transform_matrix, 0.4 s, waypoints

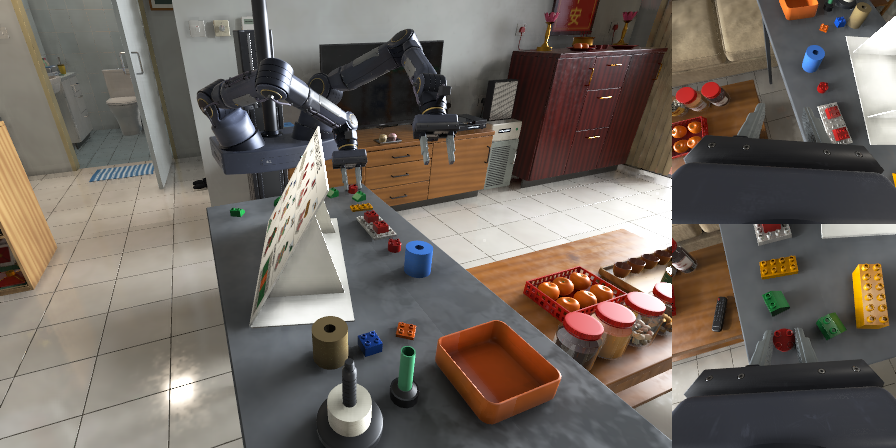R 435 125 20, 61 -19 -77, -30 -95 0, 31. L 718 224 178, 65 -31 -69, -43 -90 0, 54. Base. Camera 1441 -416 483, -80 38 -47, 44 90 -2
right matrix: 0.732 -0.300 0.612 0.435 -0.233 -0.954 -0.189 0.125 0.641 -0.005 -0.768 0.020; gripper: 0.031
left matrix: 0.626 -0.429 0.651 0.718 -0.297 -0.903 -0.310 0.224 0.721 0.001 -0.693 0.178; gripper: 0.054
base: 0.000 0.000 0.000

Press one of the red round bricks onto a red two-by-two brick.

right matrix: 0.734 -0.299 0.610 0.436 -0.232 -0.954 -0.188 0.124 0.638 -0.003 -0.770 0.031; gripper: 0.000
left matrix: 0.637 -0.419 0.647 0.718 -0.294 -0.908 -0.299 0.224 0.713 0.000 -0.701 0.179
base: 0.000 0.000 -0.001
